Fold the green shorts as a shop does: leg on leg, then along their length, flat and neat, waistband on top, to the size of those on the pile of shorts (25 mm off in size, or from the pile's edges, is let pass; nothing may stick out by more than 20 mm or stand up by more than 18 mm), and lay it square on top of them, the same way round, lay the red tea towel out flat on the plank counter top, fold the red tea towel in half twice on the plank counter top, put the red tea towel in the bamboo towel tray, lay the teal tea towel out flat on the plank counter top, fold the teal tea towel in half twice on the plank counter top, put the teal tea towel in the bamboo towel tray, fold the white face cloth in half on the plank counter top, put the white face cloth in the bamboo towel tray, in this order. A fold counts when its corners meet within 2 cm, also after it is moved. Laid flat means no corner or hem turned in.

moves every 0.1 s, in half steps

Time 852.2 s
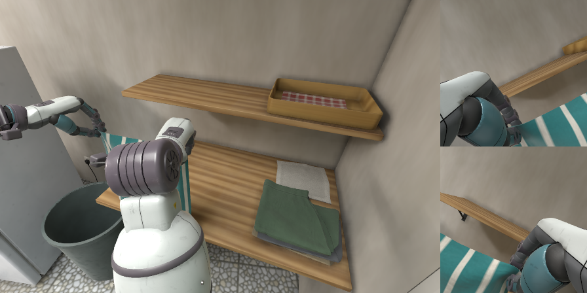C535 R476583362501585552524449583000t521552651i529569654m506567652e487644250 L409582385535585540467551421000t521448652i530432655m505435653e279604327

R515518548 L515514548
R514524546504500501500 L516520545
R516520545 L516516545504500499500
R515526541504500499500 L516520543504500499500
R515524541506500498500 L514520544504500499500
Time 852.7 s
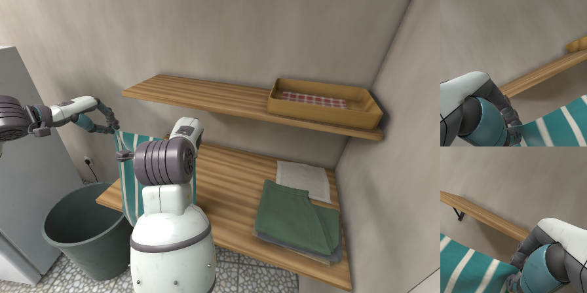C535 R480588374501584554524447582000t521552651i529569654m506567652e486645251 L413587397536584542467553422000t521448652i530432655m505435653e284607328

R512526540506500498500 L513522542506500498500
R512528540506500498500 L513528542506500498500
R512530540506500498500 L515534541506500498500e511514496
R514532539506500498500 L514534539506500498500
R514534538506500498500 L512536540506500498500
